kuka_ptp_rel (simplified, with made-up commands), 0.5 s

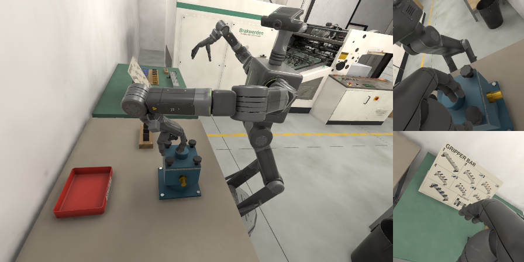R joints 112 91 -74 124 -89 91 -146, 332 -385 365, 0 0 -100, 100 0 0, 96, tips 15 -12 123, 21 106 124, 4 106 125, -13 107 122, -28 104 102. L joints 109 52 -121 61 128 -114 -145, 417 435 217, 0 0 -100, 88 47 0, 39, tips 15 -20 124, 24 -74 125, 6 -74 125, -10 -40 66, -21 -39 60. Torso joints 385. Base. Camera 373 945 641, -5 -84 -54, -99 -2 13

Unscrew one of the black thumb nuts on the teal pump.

L: PTP_REL {A1 -2.79, A2 -0.10, A3 0.44, A4 -0.78, A5 -0.86, A6 1.88, A7 -1.33}
L: GRIP(39.6)
